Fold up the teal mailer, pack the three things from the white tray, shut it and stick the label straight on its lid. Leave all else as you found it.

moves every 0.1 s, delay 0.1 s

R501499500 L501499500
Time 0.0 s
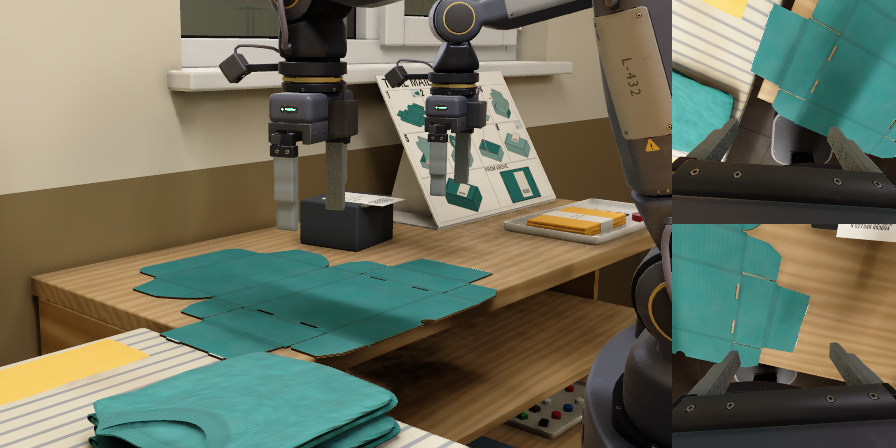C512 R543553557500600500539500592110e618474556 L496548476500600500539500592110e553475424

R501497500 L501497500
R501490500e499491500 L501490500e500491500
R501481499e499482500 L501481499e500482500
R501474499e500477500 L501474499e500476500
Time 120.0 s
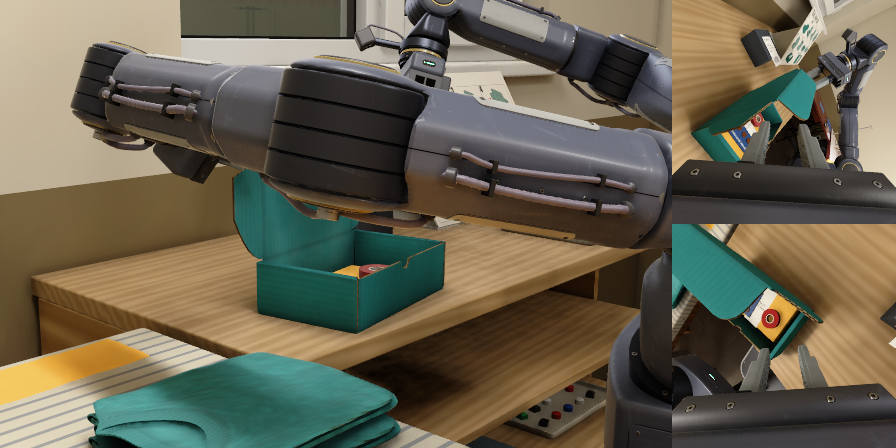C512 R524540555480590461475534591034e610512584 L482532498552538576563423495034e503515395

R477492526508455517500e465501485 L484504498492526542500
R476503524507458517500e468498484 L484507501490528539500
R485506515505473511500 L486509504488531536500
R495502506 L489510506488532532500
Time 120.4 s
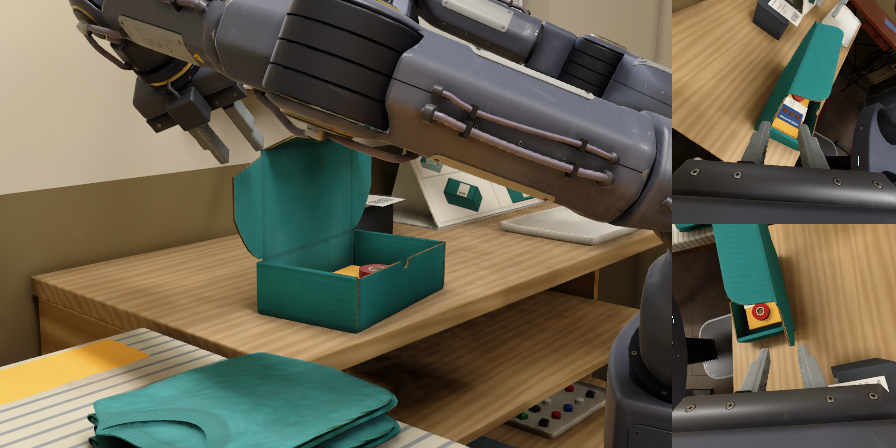C512 R516535566483589458421513560034e597512579 L475533497542573553591469472034e503505409

L494506504492522520500
hold
R500500498500500501500
hold
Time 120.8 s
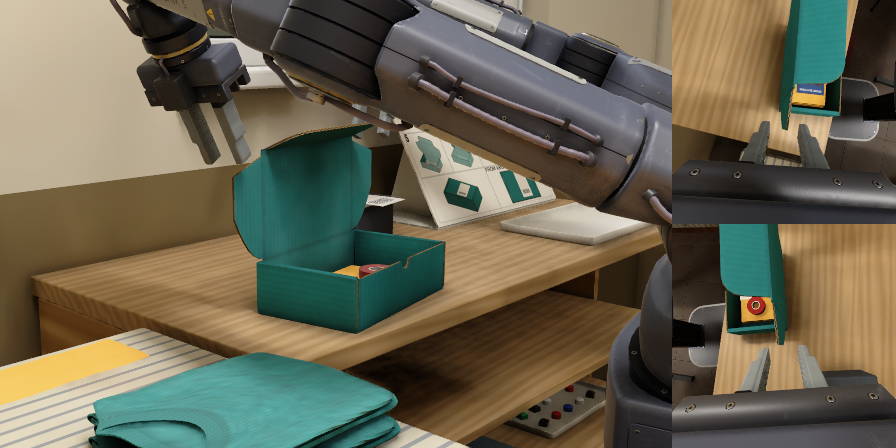C512 R514536567484590459416509553034e596512578 L471536499531589533584491447034e503501421

hold
L501500500500500501500
hold
R501505495502500502500 L503505500501500502500
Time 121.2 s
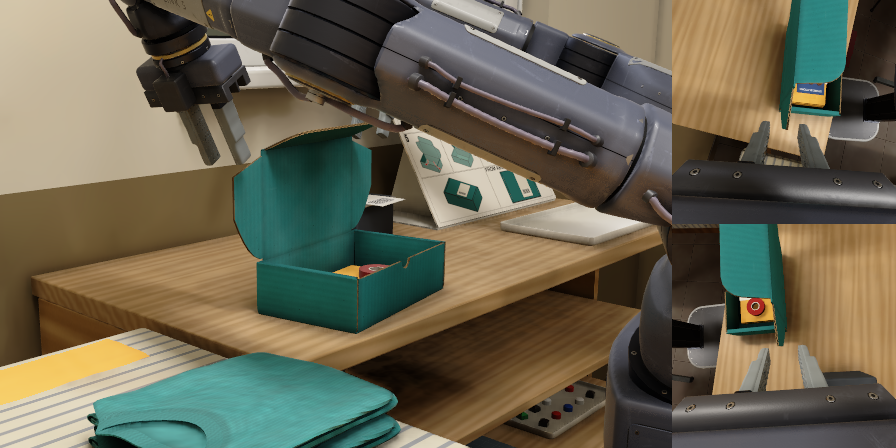C512 R514536567483589458415509553034e596512578 L471536499530589533584491447034e503501421

R500515486504501505500 L507515500504500505500
R499522482504501506500 L509522502504501506500e499506479
R497522485 L509522504e498509488
R497517492500500502466 L506517506501500501466e497508498
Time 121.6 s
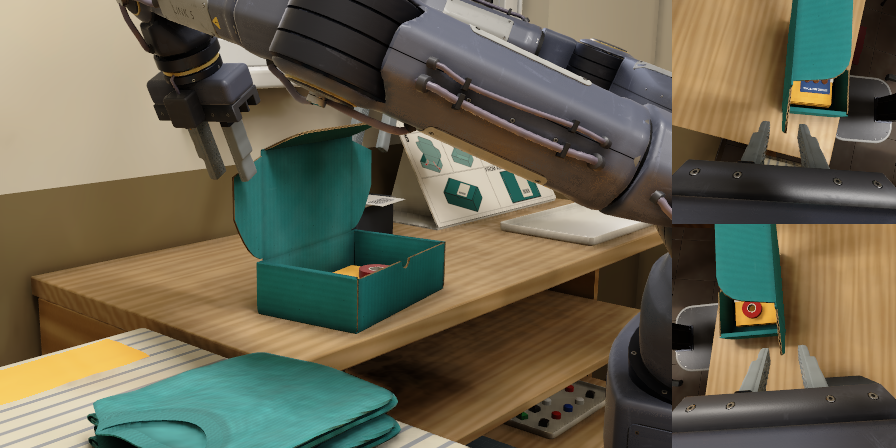C512 R514541562478590462416502554034e600514581 L473542499525590536584498446034e503501415

R498508496 L503508503e498505500
R501501499500500500500
hold
hold
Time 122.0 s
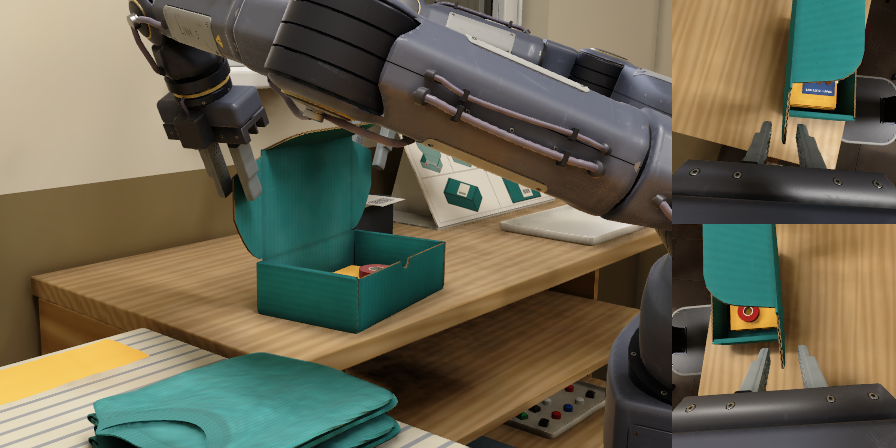C512 R512546560477590463416501554031e601517582 L475546501524590537584499447022e503503414

hold
hold
hold
R503499498500507501500 L503500499500493500500
